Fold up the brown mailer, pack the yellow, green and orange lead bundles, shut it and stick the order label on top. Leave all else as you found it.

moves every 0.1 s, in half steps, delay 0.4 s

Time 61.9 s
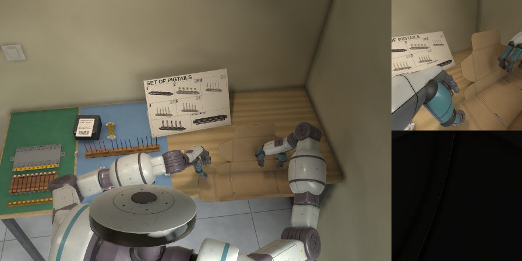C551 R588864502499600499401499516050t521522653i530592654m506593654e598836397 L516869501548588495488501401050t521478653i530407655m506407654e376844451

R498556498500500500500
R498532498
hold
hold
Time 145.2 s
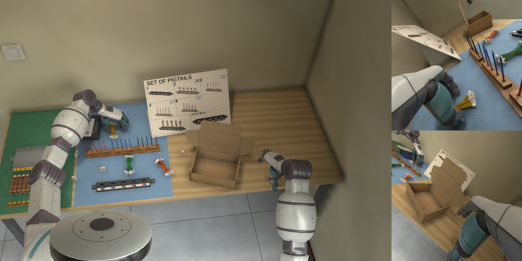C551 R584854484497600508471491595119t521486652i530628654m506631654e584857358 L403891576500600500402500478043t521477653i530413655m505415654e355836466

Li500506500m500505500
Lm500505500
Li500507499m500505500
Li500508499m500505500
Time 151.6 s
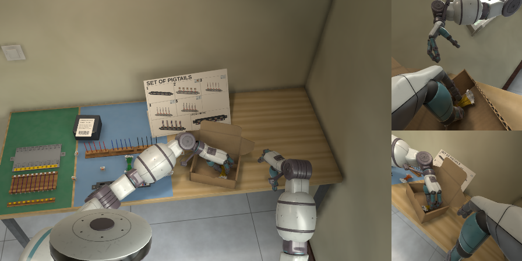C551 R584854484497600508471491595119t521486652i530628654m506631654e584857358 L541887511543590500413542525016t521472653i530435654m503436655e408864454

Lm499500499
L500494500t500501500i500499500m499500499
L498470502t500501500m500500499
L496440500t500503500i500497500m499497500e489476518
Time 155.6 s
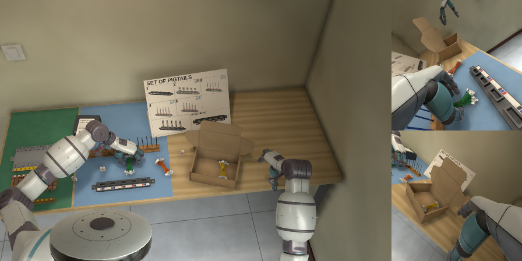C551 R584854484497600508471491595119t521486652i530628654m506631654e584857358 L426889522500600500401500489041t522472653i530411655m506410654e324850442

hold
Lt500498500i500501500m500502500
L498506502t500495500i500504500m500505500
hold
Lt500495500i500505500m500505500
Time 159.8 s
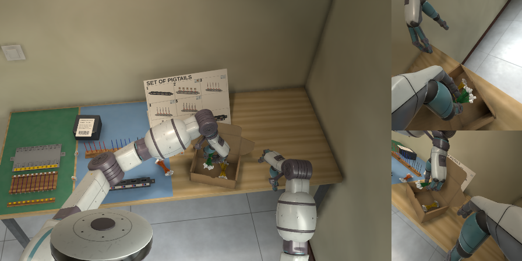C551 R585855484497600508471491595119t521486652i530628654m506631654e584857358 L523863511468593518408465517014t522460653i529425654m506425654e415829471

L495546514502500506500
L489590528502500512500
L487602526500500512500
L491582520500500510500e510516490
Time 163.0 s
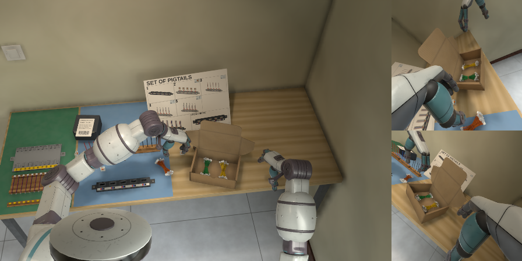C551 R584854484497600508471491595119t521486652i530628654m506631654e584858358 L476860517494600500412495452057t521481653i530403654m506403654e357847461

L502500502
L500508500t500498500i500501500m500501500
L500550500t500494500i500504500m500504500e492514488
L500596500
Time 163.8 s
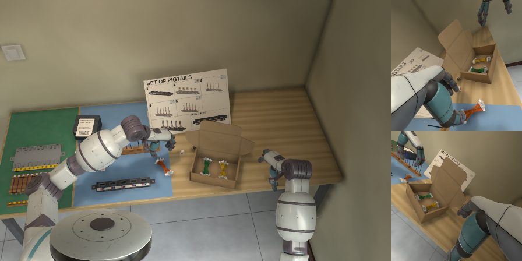C551 R584854484497600508471491595119t521486652i530628654m506631654e584857358 L467866519499600500420500441052t521477653i530405654m506405654e349851456

L500530500t500496500i500503500m500503500
L500524500t499505500i500498500m499500500
L500514500
Lm500499500
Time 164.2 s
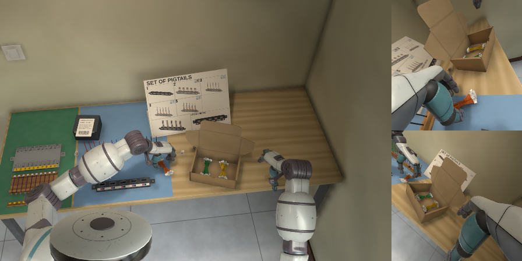C551 R584854484497600508471491595119t521486652i530628654m506631654e584857358 L468888519499600500420499441041t522471653i530410654m506409654e349859450

hold
Li500498501
Lt500498500i500499501m500501500
L500504500t500495500i500503500m500504500
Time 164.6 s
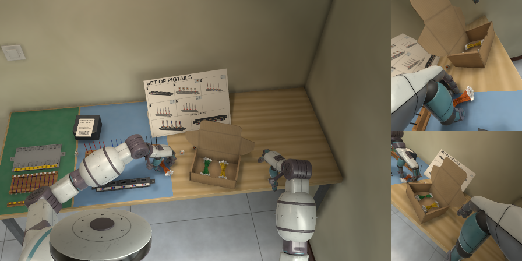C551 R584854484497600508471491595119t521486652i530628654m506631654e584857358 L468891519500600500420500441044t521474653i530410654m505409654e349860449

L500506500i500504500
Lt500496500i500505500m500504500
Lt500497500m500504500
Lt500497500i500505500m500504500
Lt500497500i500506500m500504500
Lt500497500m500504500
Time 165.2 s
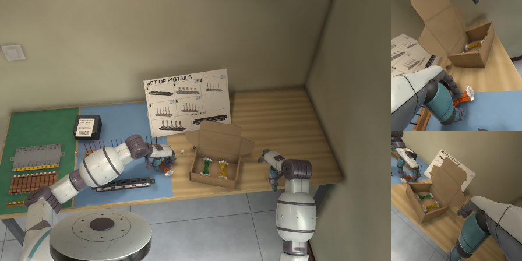C551 R584854484497600508471491595119t521486652i530628654m506631654e584857358 L468891519500600500420500441039t521471653i530411654m506412654e349860449

Lt500497500i500507499m500504500
Lt500497500i500507499m500504500
Lt500497500i500507499m500504500
Lt500497500i500505500m500504500
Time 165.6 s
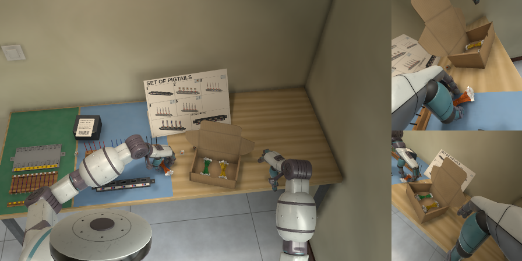C551 R584854484497600508471491595119t521486652i530628654m506631654e584857358 L468891519500600501420501440031t521467653i530414655m506417654e349860449

Lt500501500i500505500m500499500
L498506500i500505500m500499500
Li500506500
Li500507500
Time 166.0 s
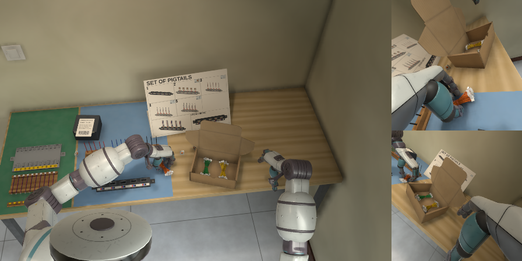C551 R584854484497600508471491595119t521486652i530628654m506631654e584857358 L468891519500600500420501440023t522465653i530420654m506422654e349860449

Li500507499
Li500509499
Li500508499
Lt500494499i500505498m500502499
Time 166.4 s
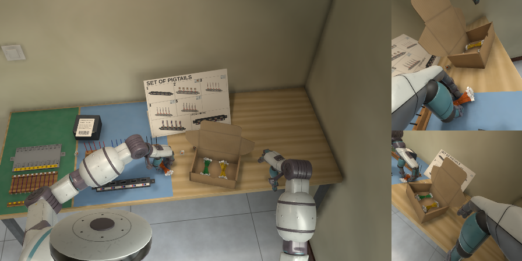C551 R584854484497600508471491595119t521486652i530628654m506631654e584857358 L468891519500600501420501440023t522466653i530424656m506421655e349860449

Lt502482495i500511495m500506498
Lt503471490i499517492m500509496
L498502500t503470489i499519491m500510496
L498480500t503471490i499520492
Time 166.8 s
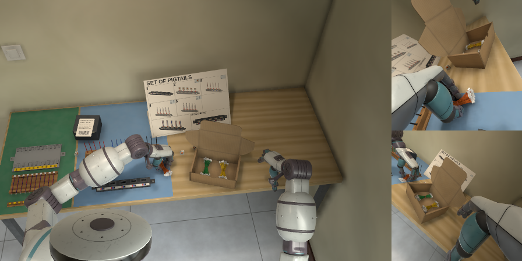C551 R584854484497600508471491595119t521486652i530628654m506631654e584857358 L468891519500600501420501440021t521466653i530428656m506421655e349860449

L500448500
L500408500e501462528
L504384500500502500500
L518376499500508500500
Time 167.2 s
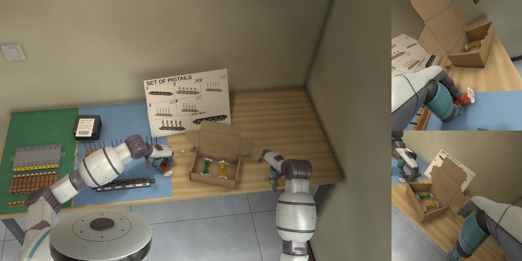C551 R584854484497600508471491595119t521486652i530628654m506631654e584857358 L467890519500600500420500440016t521463652i529429654m505423654e349860450

L542388494500516500500
L578430489504530502500
L611474484506544502500
L627502481506550500500
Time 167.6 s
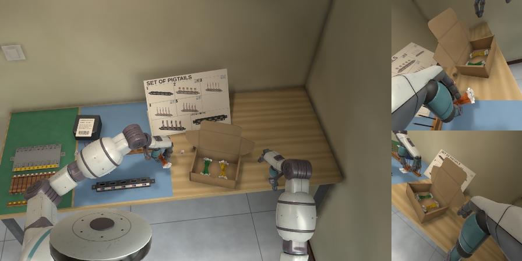C551 R584854484497600508471491595119t521486652i530628654m506631654e584857358 L469868518500600501418501443016t521463652i528430654m505423654e351851457

L629510481506550500500
L627514481508550498500
L623512480508550496500
L609512482506544496500
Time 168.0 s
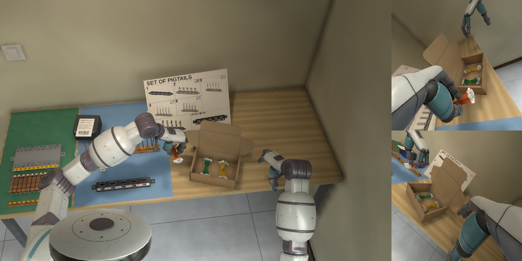C551 R584854484497600508471491595119t521486652i530628654m506631654e584857358 L486858516500600504407501464016t521463652i528430654m505423654e363847463

L595510485506538496500e582484507
L577508487504532496500
L560506490504524496500
L534504493502514498500
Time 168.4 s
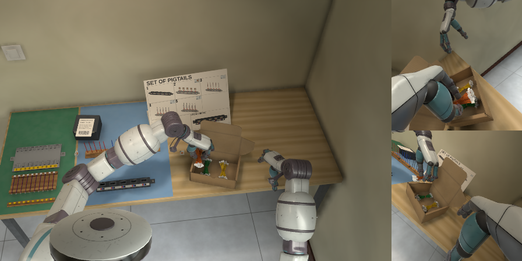C551 R584854484497600508471491595119t521486652i530628654m506631654e584857358 L516861511503600509400503504016t521463652i528430654m505423654e392845468

hold
hold
hold
hold
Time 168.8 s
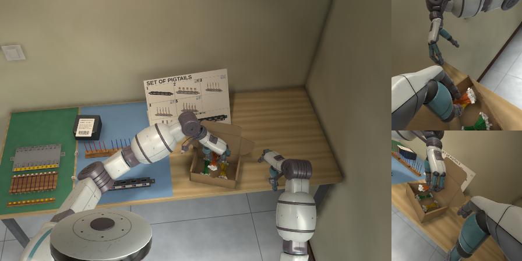C551 R584854484497600508471491595119t521486652i530628654m506631654e584857358 L530863509506599511403504523016t521463652i528430654m505423654e404842468

hold
L504548512
L505592522498500498500
L503604520496500498500
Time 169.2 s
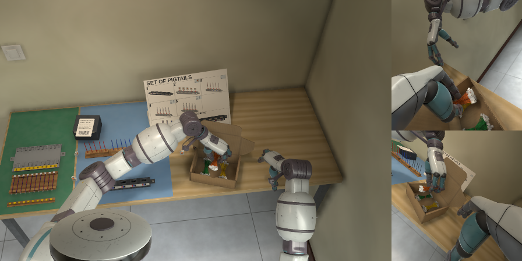C551 R584854484497600508471491595119t521486652i530628654m506631654e584857358 L529863509507599511403504523016t521463652i528430654m505423654e404842468

L503586516
L502568508500500500500
L500550500
L500524498
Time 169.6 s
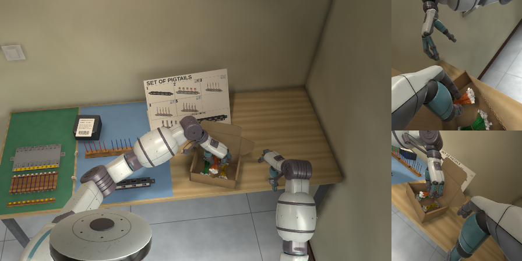C551 R584855484497600508471491595119t521486652i530628654m506631654e584858358 L530878513507599509403505523016t521463652i528430654m505423654e406848465

L498510500
hold
L500500500
hold
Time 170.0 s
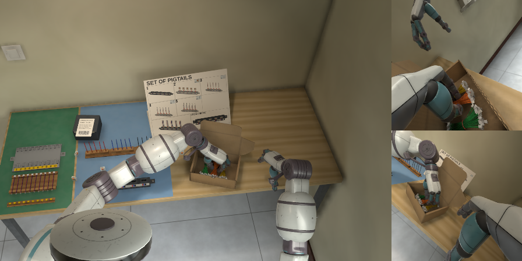C551 R584854484497600508471491595119t521486652i530628654m506631654e584857358 L530889513507599509403505523016t521463652i528430654m505423653e407852462

hold
hold
Le513516486
Le529536471
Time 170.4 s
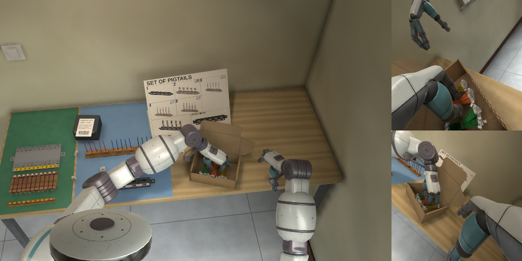C551 R584854484497600508471491595119t521486652i530628654m506631654e584857358 L530889514507599509403505523016t521463652i528430654m505423653e406852462

Le537544463
Le541544461
L500500500e544540460
Le548536460
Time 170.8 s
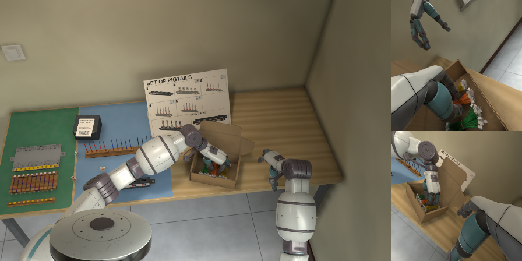C551 R584854484497600508471491595119t521486652i530628654m506631654e584857358 L530889514508599509403506523016t521463652i528430654m505423653e409856459

Le549530460
Le552526458
Le554522458
Le549518464
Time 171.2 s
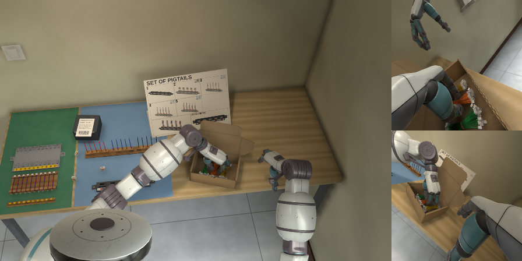C551 R584854484497600508471491595119t521486652i530628654m506631654e584857358 L530889514508599509403506523016t521463653i528430654m505423653e418864451

hold
hold
hold
hold
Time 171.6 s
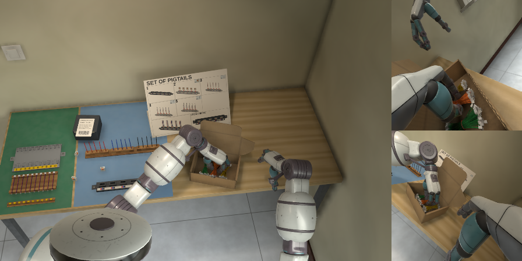C551 R584855484497600508471491595119t521486652i530628654m506631654e584857358 L530889514508599509403506523016t521463653i528430654m505423653e429870442

hold
R492506504504492500500t500507501i500498500m500497500 Lt502480494i501512495m501506498
R482510507506482500500t500511501i500494500m500494500 Lt500495499i500503499m500501500
R478512509506478498500t500512501i500492500m500491500 Lt500501500i499500500m500499500
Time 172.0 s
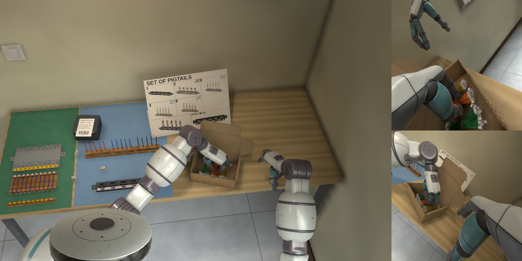C551 R584854484497600508471491595119t521486652i530628654m506631654e584857358 L530889514507599509403505523016t521463653i528430654m505423653e429870441

R480510509508478498500t500511500i500492499m500490500 L500496500i499499500
R480512509508478500500t500510500i500492499m500489500 L500470500e487486520
R480512507508478500500t500511500i500491500m500489500 L500442500t500500499i500499500m500499500e470470541
R478510509506478500500t500511500i500490500m500489500 L498416492t500503500i500497500m500496500e454456556
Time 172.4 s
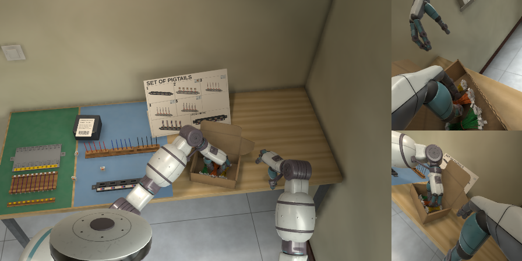C551 R581856485496599511461488591105t522497653i530620655m506625654e583859359 L530889514507599510403505523019t521465653i528429654m506422654e429870441

R478510509506478500500t500511500i500490500m500489500 L495406482500498500500t500505500i501491500m500493500e444450560
R480510509508478500500t500511500i500490500m500489500 L493400476500490498500t501503501i501489500m500495501e438450560
R480512507508478500500t500510500i500490500m500490500 L491406474498478496500t501500501i501492500m500499501e432452554
R480512507506478500500t500509500i500489500m500490500 L491416474494458492500t501498500i501497500m500501500e424460545
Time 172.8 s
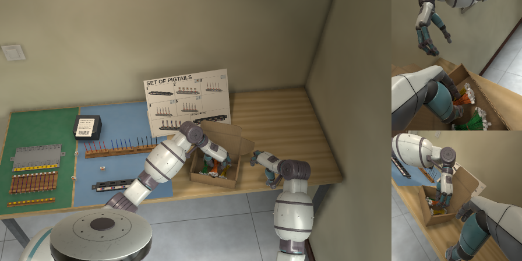C551 R577859487494599516446483583079t522510653i530609655m506610654e581860361 L530878513507599510403505523022t521466652i528427655m506420654e424864449

R480510509506478498500t500508500i500489500m500489500 L491422476490442488500t500498500e429472531
R478512509506478498500t500502500i500495500m500494500 L489428476491434486500e445482520
R480510509508478500500t500501500i500496500m500495500 L493426478493432484500e466486513
R482512507508480500500t500502500m500497500 L497424486495432486500e496488508
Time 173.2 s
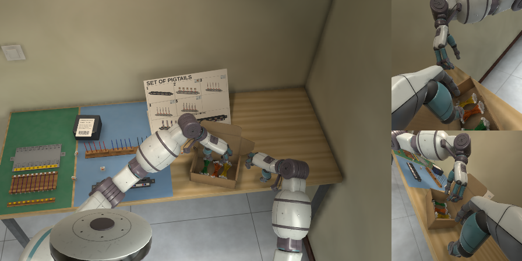C551 R572861489491597521433479571053t522523653i530595655m506597654e579861363 L529858508507599511400507505032t521468653i529417655m506416655e409854460

R480512507506480500500t500501500m500499500 L498420494496432490500e520480509
R482512509506478500500t500511498i500493499m500497499 L502414506498432492500e527446525
R482512511506478500500t500502500i500499500m500499500 L507408518502432494500e539422533
R478512511508478498500t500505499i500497499m500498499 L511410536502432498500e547394540
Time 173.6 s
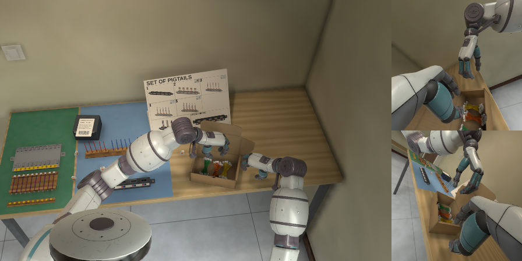C551 R568863491489596524424476560043t522526653i530589655m506589654e578862366 L527844504512599510409515462030t521468653i530417655m506417654e402851463

R480512509508478498500t500496501i500503501m500500501 L516418551502434500500e544366544
R482510507506478500500 L520442569502444502500e537366535
R480510509506478500500 L521472583500456502500e539404517
R480510511506478498500 L517496581498472502500e540450503
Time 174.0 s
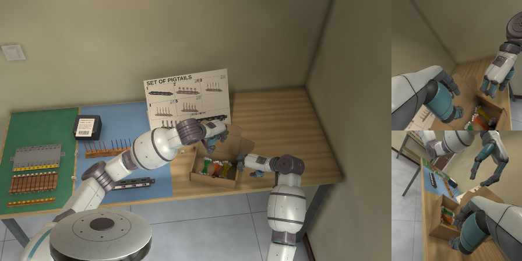C551 R563866494485595528414473543034t522532653i530585654m506587654e575863371 L528823507511598515445519419030t521468653i530417655m506417654e410835470

R482512509506480498500 L514508565498484502500e532478497
R488506506504488500500 L509506536500492500500
L504502510
hold
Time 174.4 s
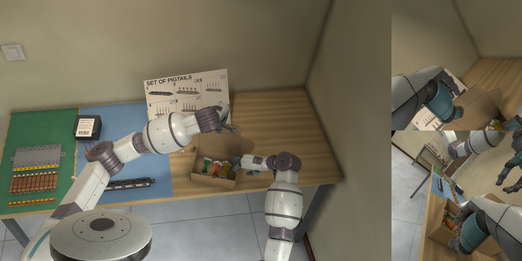C551 R559867495481594530408472529038t522529653i530587655m506587655e573863375 L532815521505598517473518405030t521467653i530417655m506417654e416816475

hold
R494524510t500502500i500496500m500497500 L502528510496500502500t500498500i500502500m500501500
R487548518t500505500i500493500m500494500 L503552520492500502500t500495500i500505500m500504500
R485560521t500505500i500493500 L503562518
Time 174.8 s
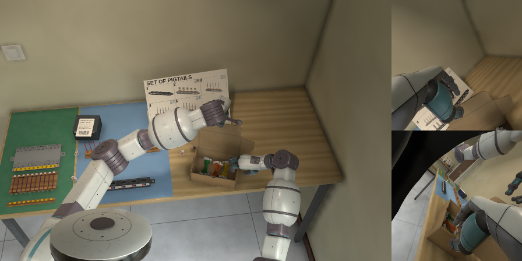C551 R557869497479593530407471521038t522529653i530587655m506587655e572862377 L533816528504599517478517404030t521467653i530417655m506417654e421813474

R489550518t500505500i500493500m500494500 L502550512t500496500i500505500m500504500
R492528508t500504500i500493500m500494500 L500530504t500496500i500505500m500504500
Rt500504500i500493499m500494499 Lt500496500i500505500m500504500
R500498498t499504500i500493499m500494499 Lt500496500i500505500m500505500
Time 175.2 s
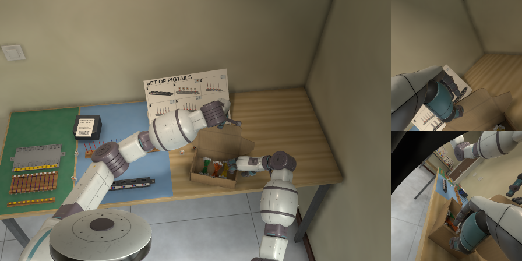C551 R555877499478593530407471522028t522533653i530581655m506582655e569865379 L533824531503599513478513403023t521464653i530421655m506420654e421817473

Rt499500500i500494500m500495500 Lt500496500i500505500m500505500
Rt500499500i500495500m500496500 Lt500496500i500505500m500505500
Ri500495500m500495500 Lt500496500i500506500m500505500
Ri500495500m500495500 Lt500496500i500506500m500505500
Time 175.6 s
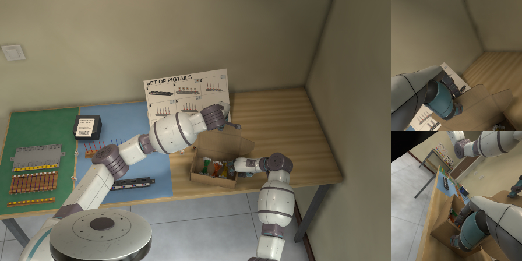C551 R554880500479593530407472521016t522537653i529572654m506575654e568866379 L534828531503599513478514403013t522459653i530427655m506425654e421820473

Rm500495500 Lt499495500m500505500
Rt500503500i500499500m499500500 Lt499499500i500502499m501500500
Rt501510498i500494498m500499499 Lt500493497i500506497m500501499
Rt501517496i500490496m500496498 L496502492508500498500t501486495i500510496m500503498
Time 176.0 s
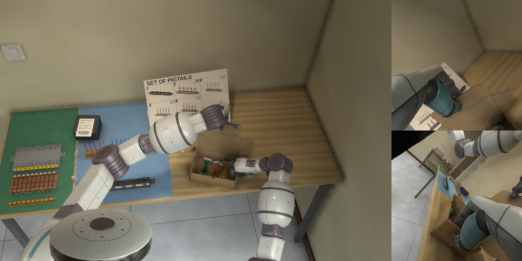C551 R553880500479593530407472522011t521536653i530566655m506569655e568866379 L533828531503599513478514403002t522455653i530433655m506431654e421820473

Rt502520494i500487494m501494497 L495504478524500495500t502481493i499513495m500505497e466518503
Ri499487494 L493506470536500493500t502483494
Rt502519494i499486494m500493497 L491512468538500491500t502483494i499514495
L493518470538500491500
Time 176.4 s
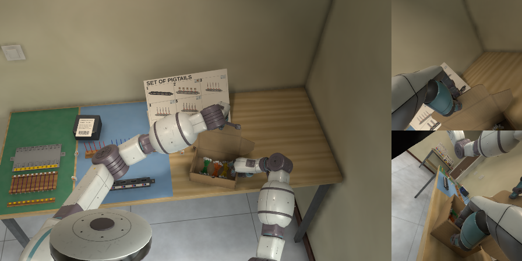C551 R554880500479593530407472522007t522538653i530565655m506568654e568866379 L533828531503599514478514403000t522453653i530434655m506433654e421820473

Ri499486495 L495524476538500491500m501505498
R502500502 L497530482538500491500
L496538488538500493500e470534493
L498546492538500493500e472532493
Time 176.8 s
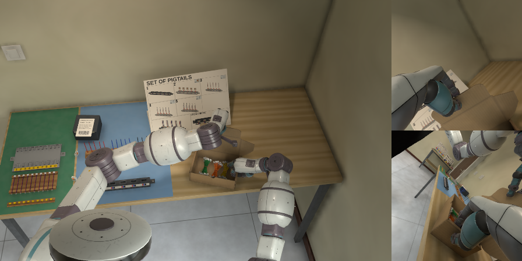C551 R553880500479593530407472522005t522540653i530564655m506567654e568865379 L532829526509592539480540411000t522452653i530434655m506433654e413825473

L500552498538500493500e476536489
L500556506538500493500e482538487
L502552510538500491500e488536488
L504548512538500491500e495532486
